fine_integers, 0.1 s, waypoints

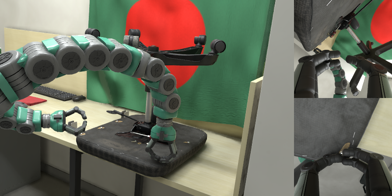R 647 -588 68, 0 0 -100, 17 -98 0, 0, tips 0 -11 128, 12 7 130, -12 4 129. L 680 -235 152, 58 -82 1, 58 42 70, 11, tips 0 15 130, 12 -13 131, -12 -14 131. Camera -406 -931 591, 90 36 -25, 38 -92 7
64711,-58814,6773,31292,2724,33,0,0,-1054,12826,1152,720,12955,-1151,425,12867,68038,-23535,15224,11917,10168,-1436,1104,0,1474,12966,1151,-1329,13052,-1151,-1351,13100

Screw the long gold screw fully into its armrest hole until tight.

64607,-58279,6471,29029,-12096,42,79,0,-990,12863,1152,491,12908,-1151,451,12886,68074,-23465,15241,11886,10216,-1524,1020,0,1484,12970,1152,-1356,13067,-1152,-1363,13094
